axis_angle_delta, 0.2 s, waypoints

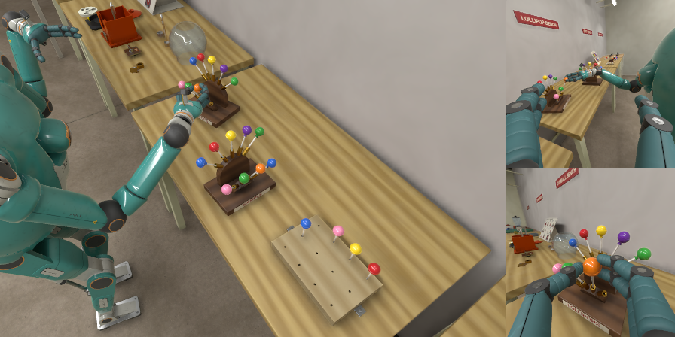R 599 79 1005, 55 84 -2, 83 -55 4, 17, tips 0 -18 144, 12 17 146, -12 17 146. L 231 354 1115, 53 -85 -7, -84 -51 -18, 126, tips 0 75 145, 12 -74 147, -12 -74 147. Base. Camera 368 -861 1690, 28 59 -76, 90 -43 0

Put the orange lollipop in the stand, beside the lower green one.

right position: 0.0 0.1 -0.2; rotation: 0.90 -0.43 0.00 1.5; gripper: 0.3; thumb: 0.0 2.3 -1.1; index: 0.0 -1.9 -0.8; middle: 0.0 -1.9 -0.8
base: 0.0 0.0 0.0
